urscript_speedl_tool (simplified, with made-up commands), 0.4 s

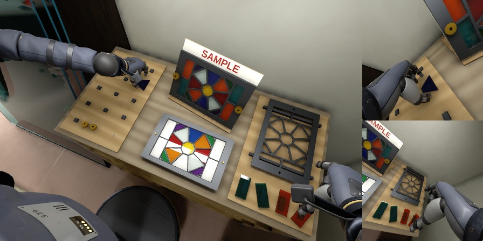R 278 459 47, 0 100 0, 54 0 84, 72, tips 15 -12 123, 15 106 124, 6 44 74, -10 40 66, -21 39 60. L -183 658 495, -2 100 2, -49 1 -87, 34, tips 15 -13 124, 15 -80 126, 6 -44 74, -10 -40 66, -22 -39 59. Base. Camera 708, -2 91 42, 100 3 0

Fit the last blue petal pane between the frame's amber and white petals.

right: speedl(in_tool([0.000, 0.000, 0.000, 0.00, 0.00, 0.00]), a=5)
right: rq_move(65)
right: set_thumb([0.000, 0.000, 0.000])
right: set_index([0.000, 0.000, 0.000])
right: set_middle([0.000, 0.000, 0.000])
right: set_ring([0.000, 0.000, 0.000])
right: set_little([0.000, 0.000, 0.000])
left: speedl(in_tool([-0.003, 0.005, -0.002, -0.01, 0.03, 1.18]), a=5)
left: rq_move(165)
left: set_thumb([0.000, 0.000, 0.000])
left: set_index([0.000, 0.000, 0.000])
left: set_middle([0.000, 0.000, 0.000])
left: set_ring([0.000, 0.000, 0.000])
left: set_little([0.000, 0.000, 0.000])
set_base([0.000, 0.000, 0.000])
